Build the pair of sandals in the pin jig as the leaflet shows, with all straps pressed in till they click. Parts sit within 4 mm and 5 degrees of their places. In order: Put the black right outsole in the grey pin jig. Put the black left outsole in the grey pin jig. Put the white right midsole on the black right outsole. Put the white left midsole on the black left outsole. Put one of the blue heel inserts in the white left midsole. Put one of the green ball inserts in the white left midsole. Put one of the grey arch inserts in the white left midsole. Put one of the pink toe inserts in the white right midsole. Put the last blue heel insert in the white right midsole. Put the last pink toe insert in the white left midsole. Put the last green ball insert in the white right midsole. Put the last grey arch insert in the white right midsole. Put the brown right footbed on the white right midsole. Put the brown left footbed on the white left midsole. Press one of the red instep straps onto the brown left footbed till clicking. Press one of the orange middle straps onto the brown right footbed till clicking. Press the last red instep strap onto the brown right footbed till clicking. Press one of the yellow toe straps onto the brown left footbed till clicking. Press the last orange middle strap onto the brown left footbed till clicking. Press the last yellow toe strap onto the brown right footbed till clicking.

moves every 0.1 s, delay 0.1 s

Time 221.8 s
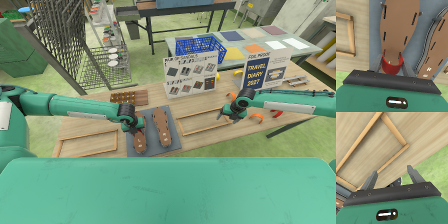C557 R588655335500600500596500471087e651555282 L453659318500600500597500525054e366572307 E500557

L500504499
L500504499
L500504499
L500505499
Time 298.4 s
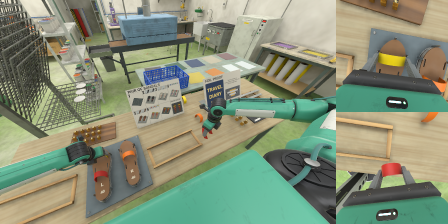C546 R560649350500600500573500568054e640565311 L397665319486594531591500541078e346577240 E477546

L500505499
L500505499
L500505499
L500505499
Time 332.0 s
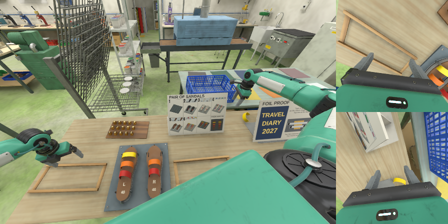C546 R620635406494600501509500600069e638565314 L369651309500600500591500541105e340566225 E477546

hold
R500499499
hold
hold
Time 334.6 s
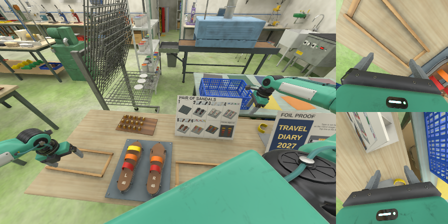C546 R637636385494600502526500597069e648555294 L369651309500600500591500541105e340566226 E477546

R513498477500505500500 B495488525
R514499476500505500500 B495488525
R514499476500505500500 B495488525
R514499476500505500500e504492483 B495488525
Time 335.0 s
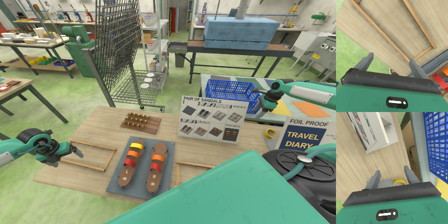C546 R643635376494600503533499595069e650550286 L369652309500600500591500541105e340566226 E477546

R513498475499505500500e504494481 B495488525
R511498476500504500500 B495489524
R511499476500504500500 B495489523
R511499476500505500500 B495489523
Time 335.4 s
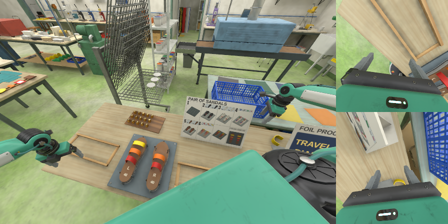C546 R649636366495600503539499592069e652546277 L369652309500600500591500541105e340566226 E477546

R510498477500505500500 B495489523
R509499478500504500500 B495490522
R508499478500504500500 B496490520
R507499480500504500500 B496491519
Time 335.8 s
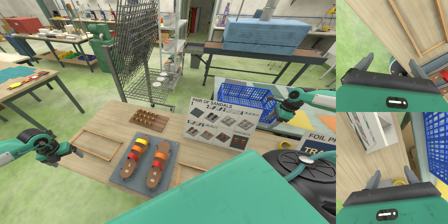C546 R653636357495600503545500589069e652542270 L369652309500600500591500541105e340566226 E477546

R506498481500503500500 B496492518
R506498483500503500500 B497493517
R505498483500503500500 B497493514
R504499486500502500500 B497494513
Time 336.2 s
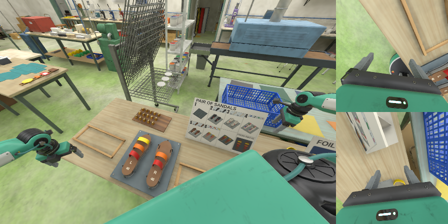C546 R656635350495600503549500587069e652539264 L369652309500600500591500541105e340566226 E477546

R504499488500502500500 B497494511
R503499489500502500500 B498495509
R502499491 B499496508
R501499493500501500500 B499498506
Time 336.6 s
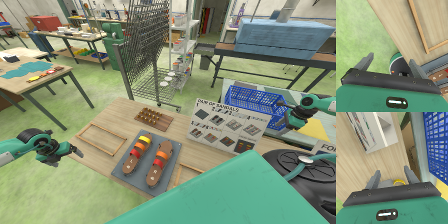C546 R657636345495600503552500586069e652537261 L369652309500600500591500541105e340566226 E477546

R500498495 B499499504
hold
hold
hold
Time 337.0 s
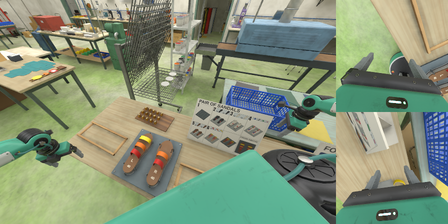C546 R658635344495600503552500585069e652536260 L369652309500600500591500541105e340566225 E477546

hold
R507502497498502496531
R515505494495505492500
R524509491492508488500
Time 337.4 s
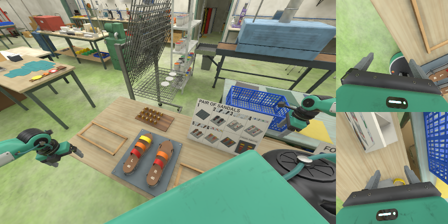C546 R660636343499600501554500584081e652536260 L369652309500600500591500541105e340566225 E477546

R530511489489510486500
R533512488487512484500
R533511487487512484500
R532511487487511485500
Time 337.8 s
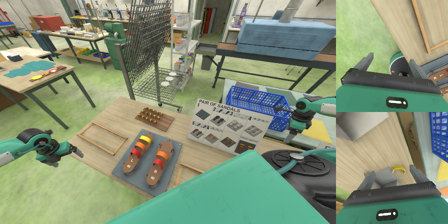C546 R672641339518597484566500575100e651536269 L369652309500600500591500541105e340566225 E477546

R531511486486511486500
R530512486485511486500
R530514487484511487500
R528518487484510488500
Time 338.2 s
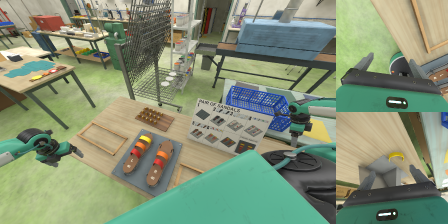C546 R686647334532586460578500563100e651541281 L369652309500600500591500541105e340566225 E477546

R526520486485510489500
R523523486487509490500
R519523488488507492500
R513519491491505495500
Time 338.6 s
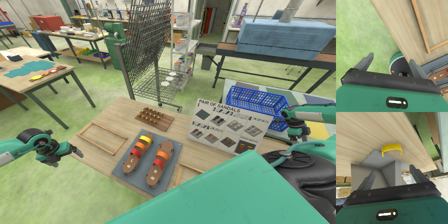C546 R696656328537570439586500551100e648555295 L369652309500600500591500541105e340566225 E477546

R507512494495503497500
R503504497
R501500498
hold
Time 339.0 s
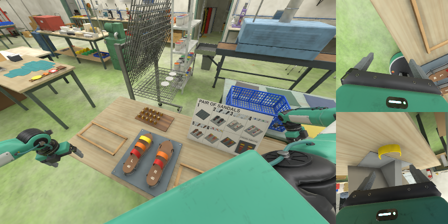C546 R699661327537565433588500548100e645564301 L369652309500600500591500541105e340566225 E477546

hold
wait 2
R499499499
R499500499
hold
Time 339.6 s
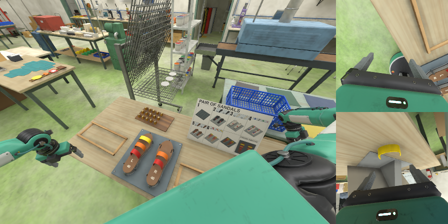C546 R699661327537565433588500548100e645564301 L369652309500600500591500541105e340566225 E477546

hold
hold
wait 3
R501507496
R502516493500501499500
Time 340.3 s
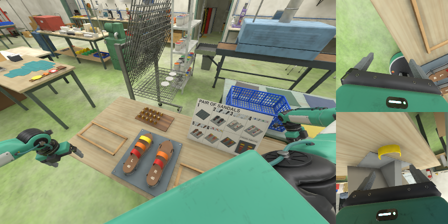C546 R699661327537565433588500548100e645564302 L369652309500600500591500541105e340566225 E477546

R502525491
R503528491500501500500
R502527494
R501523496
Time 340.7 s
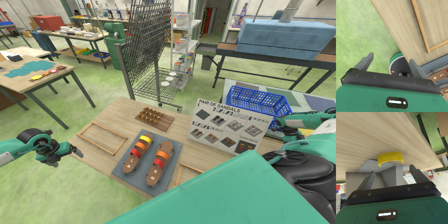C546 R700671324536564433588500547100e642571305 L369652309500600500591500541105e340566225 E477546

R499516498
R499509499
R500504499
hold
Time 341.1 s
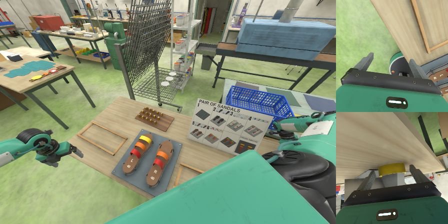C546 R701678323536564432588500547100e640578307 L369652309500600500591500541105e340566225 E477546

hold
R499498499500500500469
hold
hold
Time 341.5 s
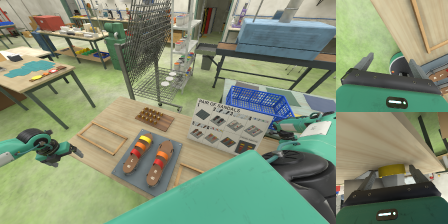C546 R701679323536564432588500547088e640578307 L369652309500600500591500541105e340566225 E477546

hold
hold
hold
R499488500
R498474501
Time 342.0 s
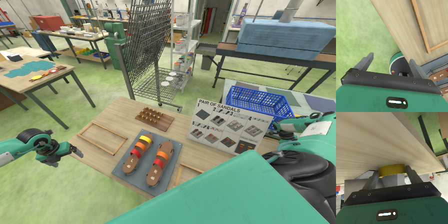C546 R701679323536564432588500547079e640578307 L369652309500600500591500541105e340566225 E477546

R496456502
R494443503501500500500
R489436506504499502500
R483436509507496504500e515449462
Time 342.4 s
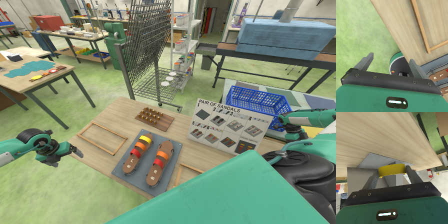C546 R699660325536565434588499548079e645564301 L369652309500600500591500541105e340566225 E477546

R475444512511494507500
R469451515515492510500
R464457516517490512500
R461461514517489513500
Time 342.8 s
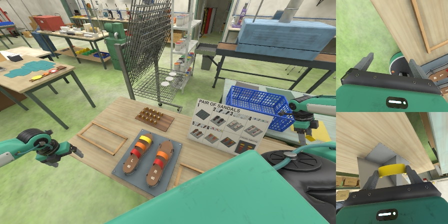C546 R688637331534580450583500556079e650544285 L369652309500600500591500541105e340566225 E477546

R456467503514487512500
R451474491512485511500e499476453
R449483478508484509500e497479453
R449491468505483507500e495482456
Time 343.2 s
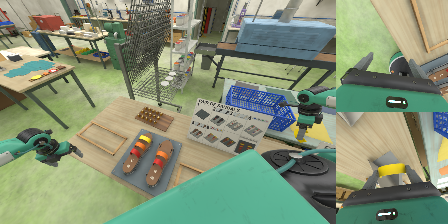C546 R669624331528592473570499572079e651531265 L369652309500600500591500541105e340566225 E477546

R447497468504482506500
R444501474504482507500
R441504484504481508500
R440507492504480510500e499502489
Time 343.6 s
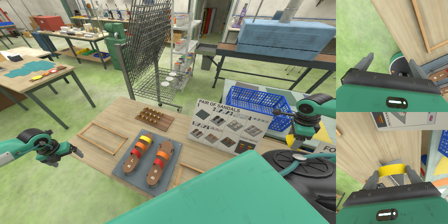C546 R647623320525596486549499587079e648525249 L369652309500600500591500541105e340566226 E477546

R439509499503480511500e503509499
R438510504503481511500e505512508
R439511507502481511500e507514517
R440511509502481512500e507517524
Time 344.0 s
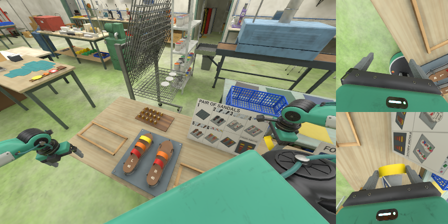C546 R621627320514599497523500597079e649526248 L369652309500600500591500541105e340566226 E477546

R439511509501481512500e508519529
R439511508501481512500e506522535
R439510508500481512500e505524540
R440509508499482512500e503526544
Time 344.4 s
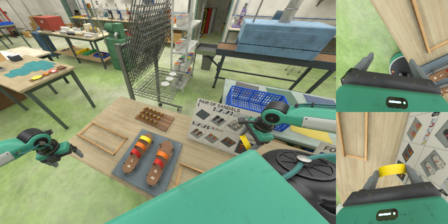C546 R596632324498600500495500600079e652534259 L369652309500600500591500541105e341566225 E477546

R439509508498482512500
R440509507497481511500
R440509506497481511500
R441509506496481511500
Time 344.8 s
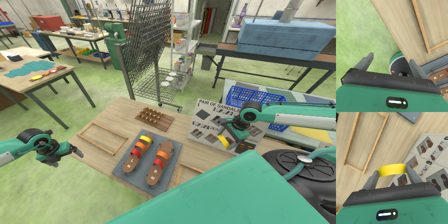C546 R570636328482598493467501595079e652546279 L369652309500600500591500541105e340566225 E477546

R440509506495481511500
R440509506495482510500
R441509505494482509500
R441508504493481509500
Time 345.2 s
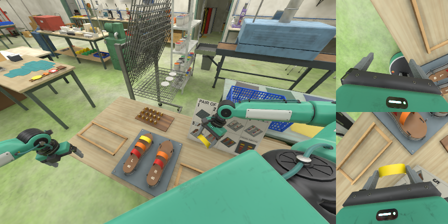C546 R545640330472594479443501582079e645561303 L369652309500600500591500541105e341566225 E477546

R443508505493482509500e459533552
R442508505493482509500
R442509505492481508500
R444511504491482507500
